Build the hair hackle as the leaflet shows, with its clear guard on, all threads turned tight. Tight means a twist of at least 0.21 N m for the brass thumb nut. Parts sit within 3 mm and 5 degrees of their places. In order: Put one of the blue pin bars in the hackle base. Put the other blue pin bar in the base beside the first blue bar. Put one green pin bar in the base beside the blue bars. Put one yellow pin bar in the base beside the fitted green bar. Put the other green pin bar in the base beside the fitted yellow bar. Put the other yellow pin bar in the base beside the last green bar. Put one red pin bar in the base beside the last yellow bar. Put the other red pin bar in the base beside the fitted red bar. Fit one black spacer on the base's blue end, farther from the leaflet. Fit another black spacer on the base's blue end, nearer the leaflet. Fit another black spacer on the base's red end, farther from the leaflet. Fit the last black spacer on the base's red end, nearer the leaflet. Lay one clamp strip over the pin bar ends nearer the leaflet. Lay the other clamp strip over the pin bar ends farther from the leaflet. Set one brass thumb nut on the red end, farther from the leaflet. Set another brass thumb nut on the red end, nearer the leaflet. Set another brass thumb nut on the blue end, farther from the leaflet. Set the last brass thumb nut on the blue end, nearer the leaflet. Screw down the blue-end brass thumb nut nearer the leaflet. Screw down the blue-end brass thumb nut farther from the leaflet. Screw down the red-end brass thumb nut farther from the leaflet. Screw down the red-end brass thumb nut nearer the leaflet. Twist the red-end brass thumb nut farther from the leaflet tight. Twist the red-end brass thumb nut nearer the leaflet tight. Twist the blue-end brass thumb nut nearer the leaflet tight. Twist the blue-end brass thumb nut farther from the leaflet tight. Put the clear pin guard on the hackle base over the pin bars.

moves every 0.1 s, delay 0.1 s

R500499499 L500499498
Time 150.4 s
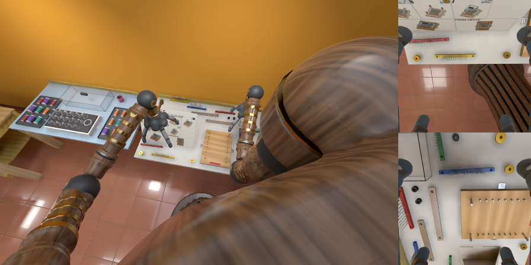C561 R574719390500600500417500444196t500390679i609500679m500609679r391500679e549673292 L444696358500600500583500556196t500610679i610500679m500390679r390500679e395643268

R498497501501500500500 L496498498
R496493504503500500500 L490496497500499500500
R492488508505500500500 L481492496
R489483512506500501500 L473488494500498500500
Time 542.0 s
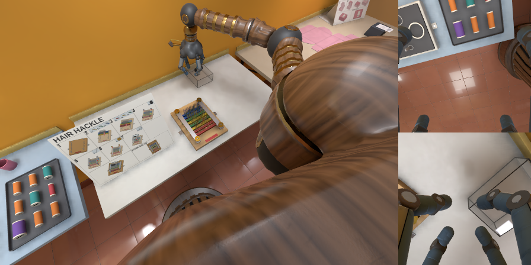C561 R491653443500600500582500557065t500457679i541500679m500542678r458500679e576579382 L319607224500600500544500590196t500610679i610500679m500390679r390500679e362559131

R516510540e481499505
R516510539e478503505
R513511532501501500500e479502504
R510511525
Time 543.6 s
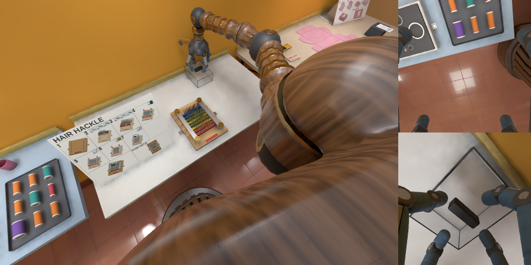C561 R500668468500600500583500556078t500452679i548500679m500549678r451500679e561584384 L319607224500600500544500590196t500610679i610500679m500390679r390500679e362559131

R501503499
hold
hold
hold
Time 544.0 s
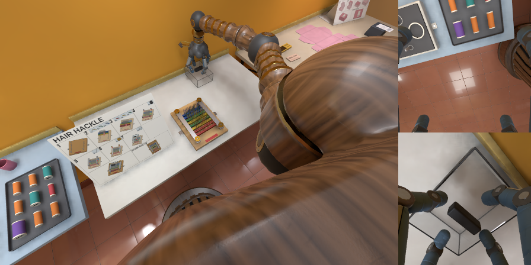C561 R499671468500600500583500556078t500452679i548500679m500549678r451500679e561585384 L319607224500600500544500590196t500610679i610500679m500390679r390500679e362559131

R501500500500500501500t500503500i498500500m500498500r502500500
Rt500505500i495500500m500496500r504500500
hold
R501499499t500505500i495500500m500496500r504500500
Rt500505500i495500500m500496500r504500500
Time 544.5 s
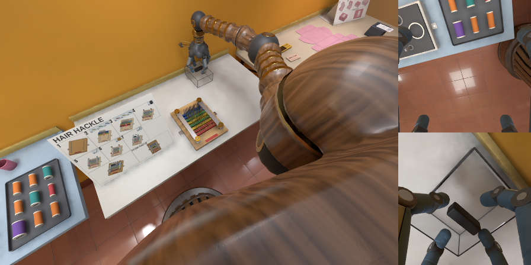C561 R499671468500600500583500556071t500456679i545500679m500546678r454500679e561586384 L319607224500600500544500590196t500610679i610500679m500390679r390500679e362559131

Rt500505500i495500500m500496500r504500500
Rt500505500i495500500m500496500r504500500
Rt500505500i495500500m500496500r504500500
Rt500505500i495500500m500496500r504500500
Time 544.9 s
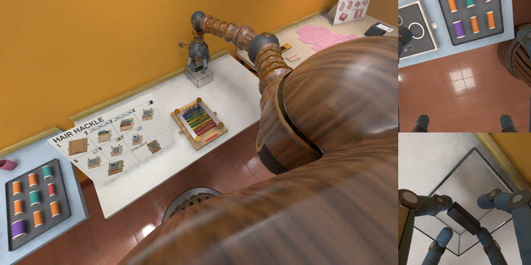C561 R499671468500600500583500556061t500462679i539500679m500542678r458500679e561586384 L319607224500600500544500590196t500610679i610500679m500390679r390500679e362559131

Rt500499500i495500500m500500501r504500500
Ri495500500m500501500r504500500
Ri495500500r504500500
Ri495500500r504500500
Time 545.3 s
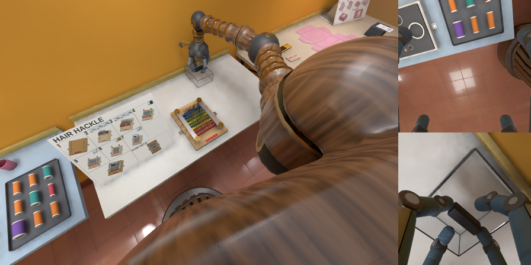C561 R499671468500600500583500556059t500462679i534500679m500541679r463500679e561586384 L319607224500600500544500590196t500610679i610500679m500390679r390500679e362559131

Ri495500500r504500500
Ri495500500r504500500
Ri495500500r504500500
Ri495500500r504500500
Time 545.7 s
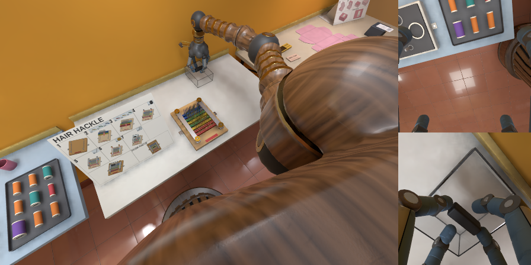C561 R499671468500600500583500556060t500462679i528500679m500541679r467500679e561586384 L319607224500600500544500590196t500610679i610500679m500390679r390500679e362559131

Ri495500500r505500500
Ri495500500r505500500
Ri494500500r505500500
Ri494500500r505500500
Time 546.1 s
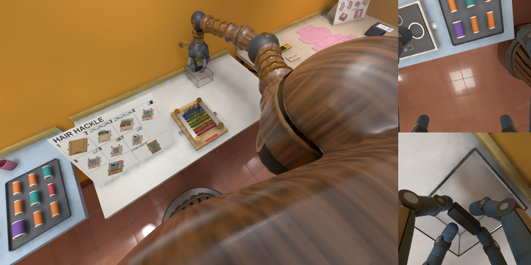C561 R499671468500600500583500556060t500462679i523500679m500541679r472500679e561586384 L319607224500600500544500590196t500610679i610500679m500390679r390500679e362559131

Ri494500500r505500500
Ri494500500r505500500
Ri494500499r505500500
Ri499500499r505500500
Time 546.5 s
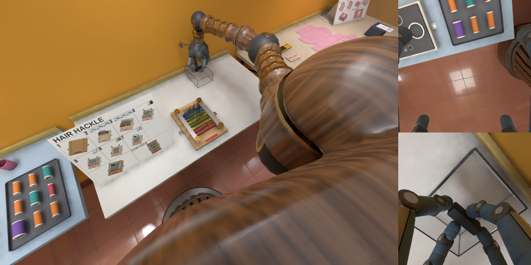C561 R499671468500600500583500556060t500462679i517500680m500541679r478500679e561586384 L319607224500600500544500590196t500610679i610500679m500390679r390500679e362559131

Rr503500500
Rt500508497i488500493m500489496r511500494
Rt500515493i476500486m500478491r520500487
Rt500520491i469500480m500471487r528500481
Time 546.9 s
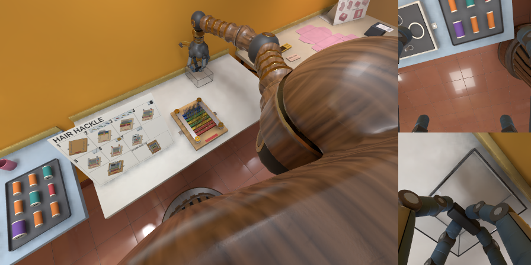C561 R499671468500600500583500556056t500464678i515500679m500539678r482500679e561586384 L319607224500600500544500590196t500610679i610500679m500390679r390500679e362559131

Rr527500482
hold
Rm501474488
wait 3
R501498499
hold
hold
R501498499
hold
hold
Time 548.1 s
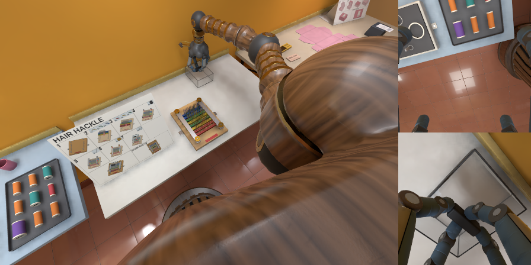C561 R499671468500600500583500556054t500465678i513500678m499538678r482500678e561586384 L319607224500600500544500590196t500610679i610500679m500390679r390500679e362559131

R501495499
R501491499
R501486499
R501481499e499489502
R501478499e499486503
